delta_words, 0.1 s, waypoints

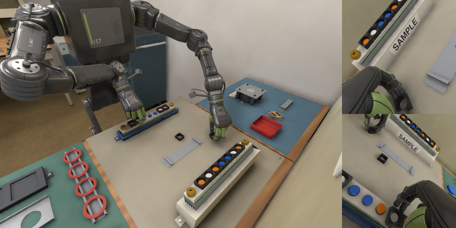R -146 460 562, 0 100 1, 67 0 -74, 31, tips 15 25 124, 23 72 125, 6 71 124, -10 40 65, -21 39 59. L 195 503 505, 0 100 -1, -26 1 97, 24, tips 14 -27 124, 23 -66 125, 5 -66 125, -10 -43 56, -22 -42 51. Base. Camera 520, 1 61 79, 100 -1 0

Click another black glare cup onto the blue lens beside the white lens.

R down 1 open 6t500496500i500501500m500502500r500500501l501500500 L down 2 close 15t503471489i498514496m500515494r500500500l500500500 B500500500
